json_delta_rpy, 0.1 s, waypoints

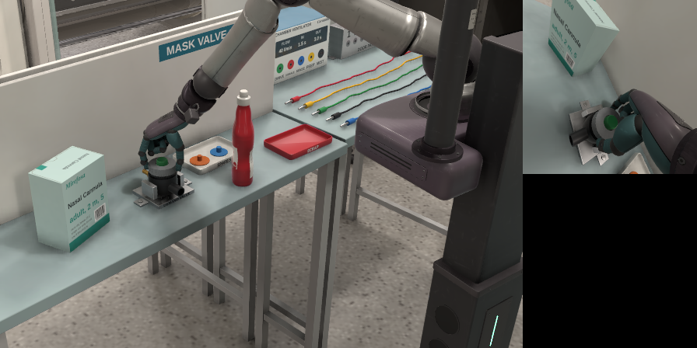R 518 404 973, 0 0 -100, 62 78 0, 38, tips 15 10 124, 15 82 125, 6 44 63, -10 41 57, -22 41 52. Base. Camera -786 1077 1784, 70 -51 -50, -58 -81 3

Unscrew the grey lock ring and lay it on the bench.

{"arm": {"position": {"x": 0.3, "y": -2.1, "z": 0.1}, "rotation": {"roll": 0.1, "pitch": -0.1, "yaw": 20.1}, "grip": 0.24, "thumb": {"thumb_x": -0.2, "thumb_y": 21.2, "thumb_z": -3.0}, "index": {"index_x": 2.6, "index_y": -23.8, "index_z": -3.9}, "middle": {"middle_x": 0.0, "middle_y": 0.2, "middle_z": -0.5}, "ring": {"ring_x": -0.4, "ring_y": 2.4, "ring_z": -1.7}, "little": {"little_x": -0.1, "little_y": 1.1, "little_z": -1.3}}, "base": {"forward": -0.1, "left": -0.2, "turn_left": 0.0}}
